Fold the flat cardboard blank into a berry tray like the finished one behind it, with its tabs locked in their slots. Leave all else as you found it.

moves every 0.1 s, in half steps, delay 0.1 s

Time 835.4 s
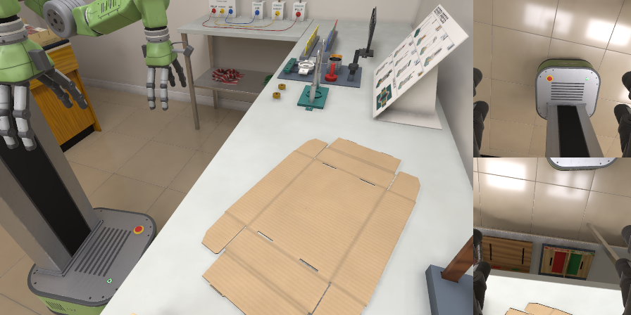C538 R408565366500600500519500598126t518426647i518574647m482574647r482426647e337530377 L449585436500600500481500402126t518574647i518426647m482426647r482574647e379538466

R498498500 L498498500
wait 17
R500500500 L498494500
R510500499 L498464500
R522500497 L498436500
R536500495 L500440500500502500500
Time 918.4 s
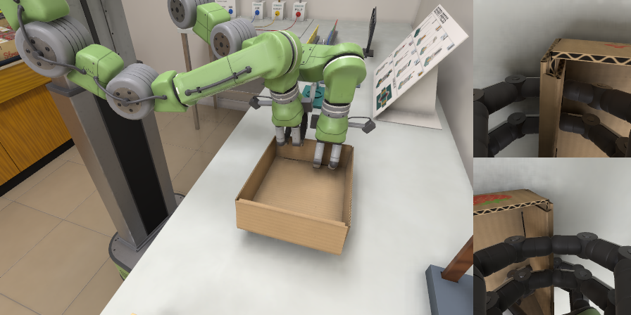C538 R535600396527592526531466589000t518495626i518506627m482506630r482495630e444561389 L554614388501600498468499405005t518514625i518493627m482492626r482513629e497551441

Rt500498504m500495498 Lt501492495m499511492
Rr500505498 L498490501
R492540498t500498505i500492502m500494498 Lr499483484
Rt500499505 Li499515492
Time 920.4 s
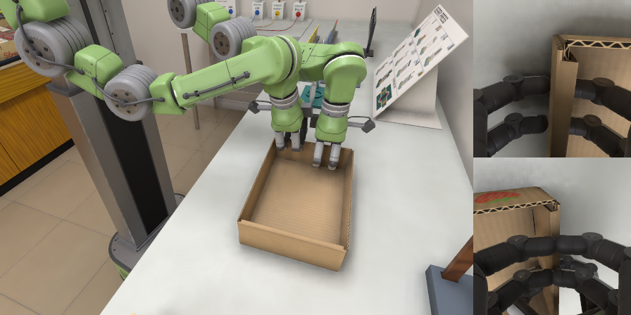C538 R534601393527592527531465588000t518497626i518509627m482506631r482494631e444562388 L554614388500600499469499405009t519517627i518491630m482489626r482513625e497550440

Rt500499503i500489500m500492496r500508496 Lt500493500i500511495m500505500r500493501
Ri500488500 Li500509497r500493500
Rt500500502m500491495r500509495 Lr500493498
Ri500487499m500490494r500510494 Lm500501500
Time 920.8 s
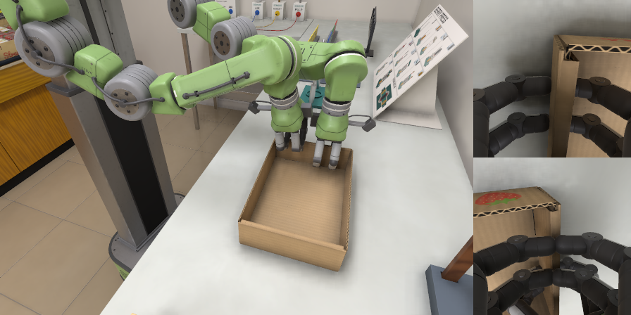C538 R534601393527592527531465588000t518497626i518509627m482506631r482494631e444562388 L554613388500600499469499405005t519514629i518493630m482491627r482513629e497550440

R502500499500500500500 L500500500500500500500
Rt500502502i500485498m500488494r500512493
R501504497t500503500i500486496m500488493
Rt500505497i500487494m500487492r500513491 L498502501
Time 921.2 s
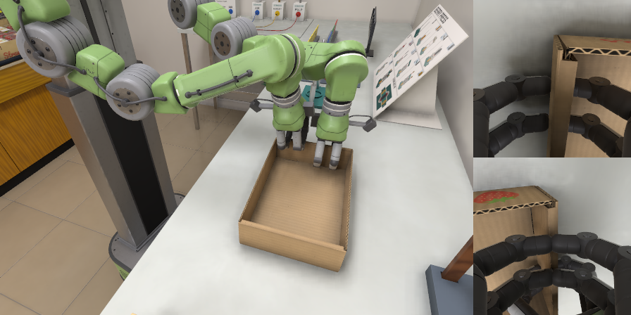C538 R535600393526592527532465588000t518495629i518506629m482505631r482495631e445561388 L554613387499600499469499405005t519514630i518493630m482491627r482513629e497550440

Ri500486493r500514491
R493516500t500506497m500487492
R489534497496500498500t500501499i500493497m500494496r500507495 L499504503
R484550496t500499501i500495499m500496498r500505497 L501506502m500501500r500494497
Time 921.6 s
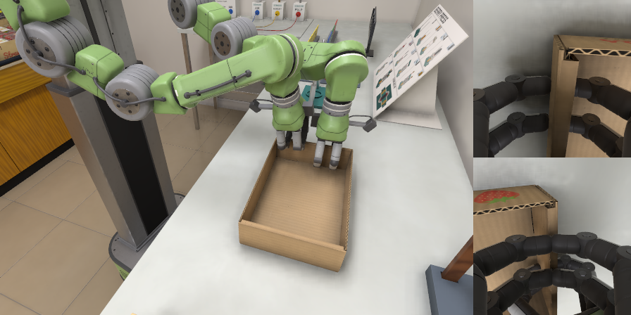C538 R535600393528592527531465588000t518495628i518506629m482505631r482495631e444561388 L554613387500600499469499405005t519514630i518493630m482491627r482513629e497550440

R484550496t500506497i500484493m500485490r500515489
Ri500482493m500483488r500517487 L501506502
Rt500506499i500480494m500482488r500518487
Rt500506499m500482488r500519488
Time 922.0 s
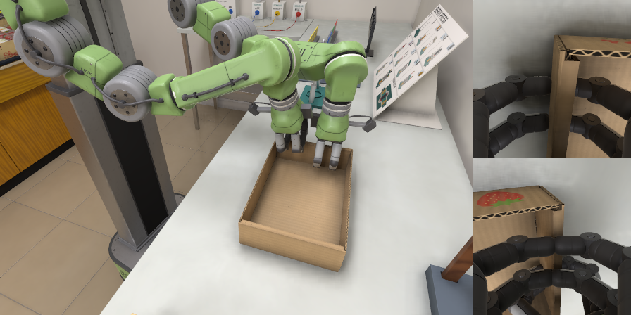C538 R535601392529592526531465588000t518497625i518508626m482505630r482495630e443562388 L554613388500600499469499405005t519514630i518493630m482491628r482513629e497550440

R487534501t500507499i500479493m500481487r500519487 Lt500497498i500506497m500500501r500496498
R487516501t500507498i500478492r500520486 L501502502t500499499i500502499m500500501r500499499
R487494501t500508497m500480486r500521485 L501500502t500501500i500499500m500499500r500501500
R489474502i500478489m500479485r500521484 L501496502t500502500m500499499r500501500
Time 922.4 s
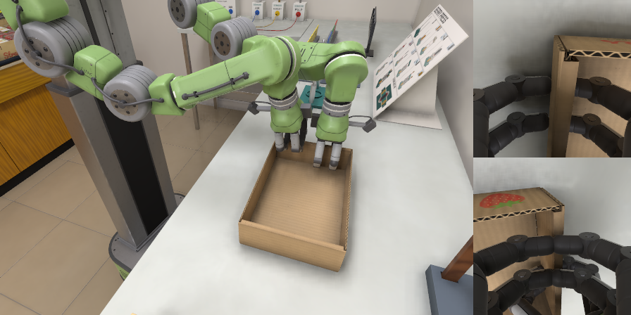C538 R534601392527593526532466588000t518496627i518506628m482505630r482495631e443562388 L554613388500600499469499405006t519515630i518493629m482491628r482514628e497550440

R494462501t500507495i500482489m500483488r500518487 L500490500t500502500i500498500m500498499r500502500
R498468501t500504496i500489493m500489492r500512492 L497484502t500503500i500497500m500497500r500503500
Rt500500499i500496497m500495497r500505497 L497474502t500504500i500492500m500494501r500506501
Rt500498500i500499499m500498498r500502498 L497458502t500503501i500490501m500494502
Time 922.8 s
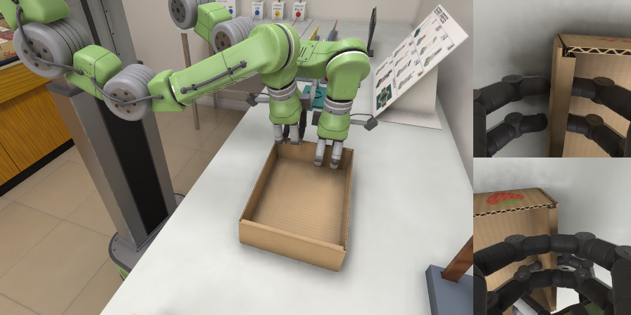C538 R533595392528593526531466589000t518494629i518504630m482505630r482495631e443561388 L554612388499600499469498405012t519518630i518490630m482488628r482516629e497550440

Rm500498498r500501498 L498440501t500501501i500492501m500494502r500502502
Rt500499500i500499499m500498498 L497422499
L499422498
L498450501m500499501
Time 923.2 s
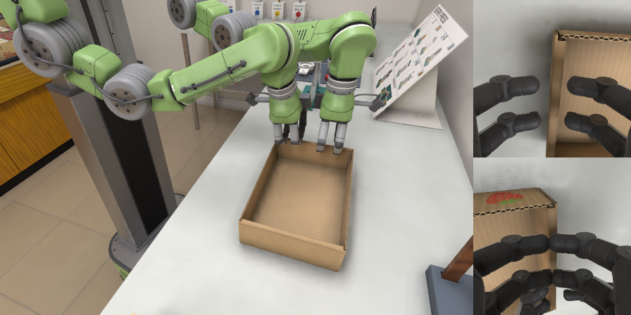C538 R533595392528593526531466589000t518491630i518505630m482506630r482493630e443561388 L554598387500600498469498405022t519519631i518481631m482482630r482519631e497546440

Rt500502499i500497498m500497498r500503498
Rt500509494i500487490m500487490r500514490
Rt500514490i500480483m500480483r500521483
Rt500509494i500486490m500486490r500515489
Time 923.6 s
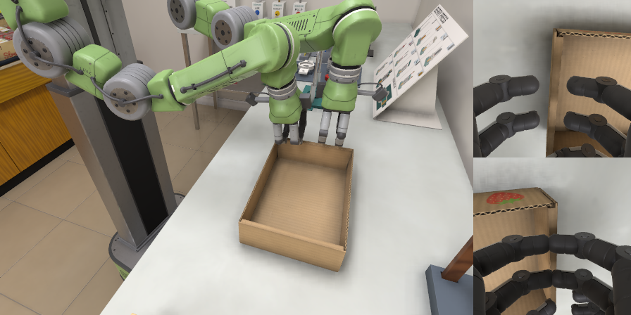C538 R533595392528593526531466589000t518492629i518504629m482505629r482494629e443561388 L554594388500600499469499405022t519519631i518481631m482481631r482519631e498543440

Rt500504498i500493495m500492495r500508495
Rt500499500i500499499m500498499r500502499 L497500499
Rt500497501i500502501m500501501r500499500
hold
hold
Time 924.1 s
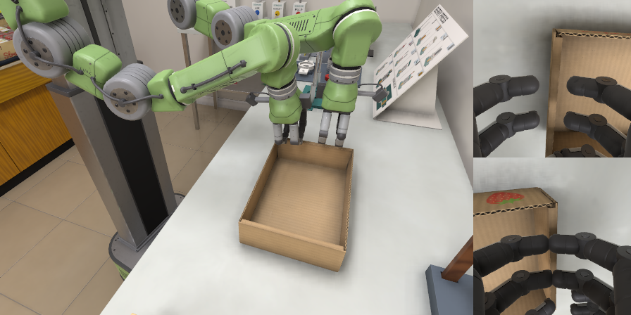C538 R533595392528593526531466589000t518491629i518505629m482507629r482493629e443561388 L554595387499600499469499405022t519519631i518481631m482481631r482519631e498543440

R487472471t500503498i500496497m500495496r500505496 L486484511498502492500t500501500i500499500m500499500r500501500
R476446437t500500499i500499498m500500498r500500498 L473468521494502483500t500506500i500493500m500493500r500507500
R466442418495500499500t500489502i500514502m500514502r500486502 L464460529494502478500t500512500i500488500m500488500r500512500
R463456412488500500500t500479501i500527503m500528503r500473503 L463458527494500478500i500489500m500489500r500511500
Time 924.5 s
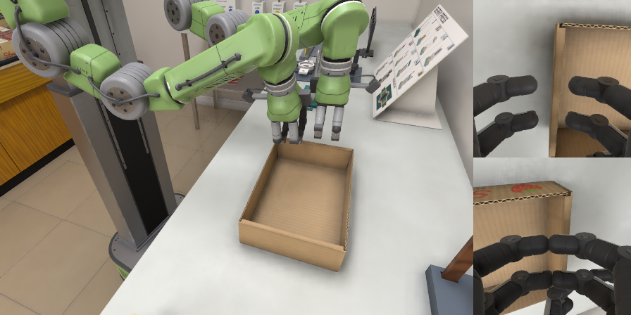C538 R531589384528592525531466589000t518490628i518505628m482507628r482493628e443559386 L552591390507600496468498405029t519523631i518478631m482478631r482522631e493546443

R466466406483502499500t500477503i500527502m500527502r500473502 L465460526495502480500
R470472397479502501500t500485501m500518500r500483500 L469462526495502480500
R472476386475502501500t500494501 L468464529495502480500
R473480383478502502500i500502500m500500499r500499500 L469464526495502480500
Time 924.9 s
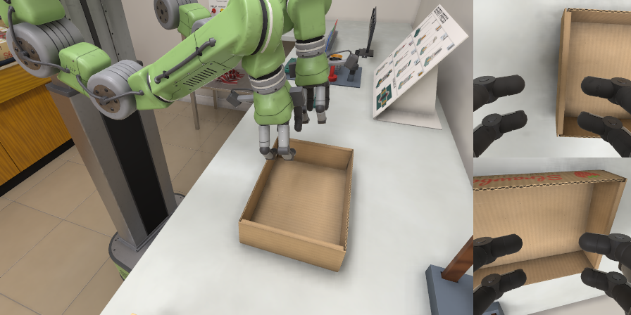C538 R524582364529595514531477592049t518467631i518532631m482535631r482467631e441556381 L545582395522597491468499405047t519532631i518469631m482469631r482532631e483550451

R471482379477504500500m500499500 L480476517497502488500
R469484373476504498500t500501499m500498500r500501500
R471490365477502500500r500501500
R473494367477502500500t500501499m500498500r500501500
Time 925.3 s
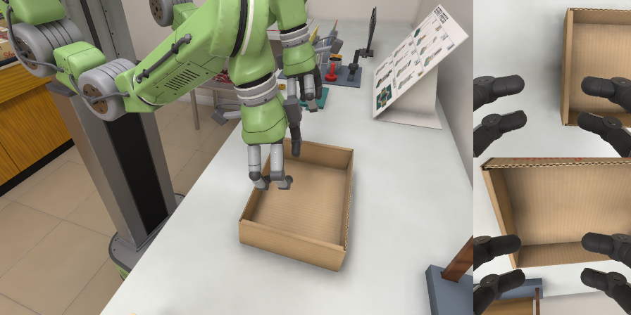C538 R518579338530595498533492594049t518467631i518533631m482534630r482466631e440554374 L542578398529595489466499406047t519532631i518469631m482469631r482532631e477553456

R482496413t500501500r500501500
R490498469i500499500r500501500
R497496499m500499500r500502500
R499496505497500499500r500501500
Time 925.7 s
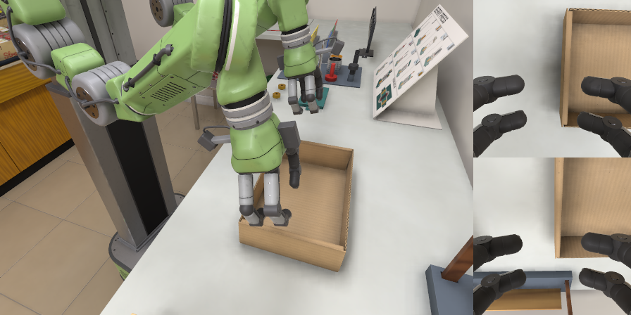C538 R515578322529595491533499594048t518468631i518532631m482532630r482467631e440552369 L542578398529595489466500406047t519532631i518469631m482469631r482532631e477553456

Rr500501500 L498498504
hold
hold
hold
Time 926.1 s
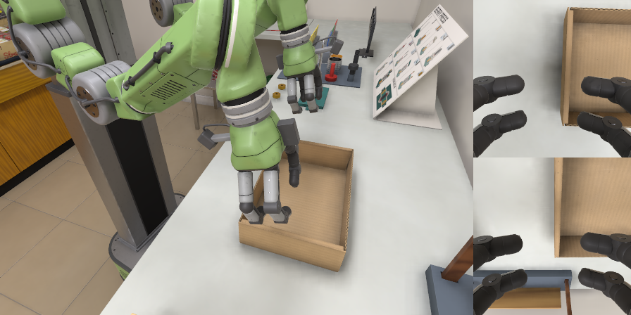C538 R515578322530595490533500594047t518468631i518532631m482532630r482468631e440552369 L542578398529595489466499406047t519532631i518469631m482469631r482532631e477553456

hold
hold
hold
hold
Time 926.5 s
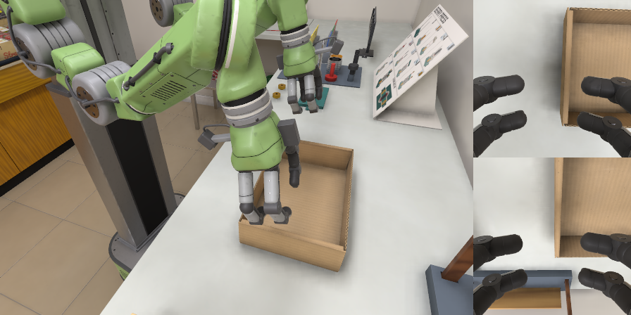C538 R515578322530595490533500594047t518468631i518532631m482532630r482468631e440552369 L542578398529595489466499406047t519532631i518469631m482469631r482532631e477553456

hold
hold
hold
hold
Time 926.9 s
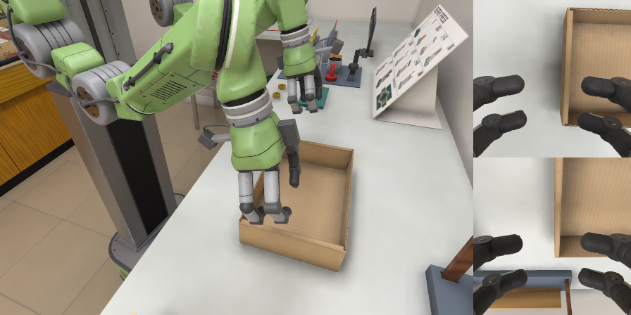C538 R515578322530595490533500594047t518468631i518532631m482532630r482468631e440552369 L542578398529595489466499406047t519532631i518469631m482469631r482532631e477553456

done
